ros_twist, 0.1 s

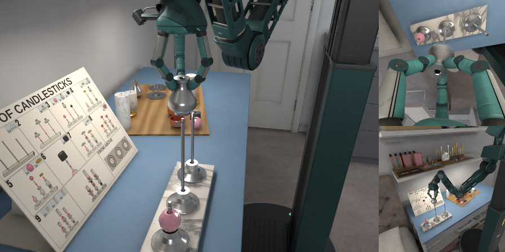R 270 463 1084, -4 10 -99, -64 -76 -5, 21, tips 0 -22 152, 12 7 148, -18 10 152. Base. Camera 112 1040 1285, 21 -87 -45, -97 -24 1

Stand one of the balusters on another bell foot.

twist: {linear: {x: 0.000, y: 0.002, z: -0.021}, angular: {x: 0.00, y: 0.00, z: 0.00}}
gripper: {position: 0.006}
thumb: {thumb_x: 0.000, thumb_y: 0.000, thumb_z: 0.000}
index: {index_x: 0.000, index_y: 0.000, index_z: 0.000}
middle: {middle_x: 0.000, middle_y: 0.000, middle_z: 0.000}
cmd_vel: {linear: {x: 0.000, y: 0.000}, angular: {z: 0.00}}
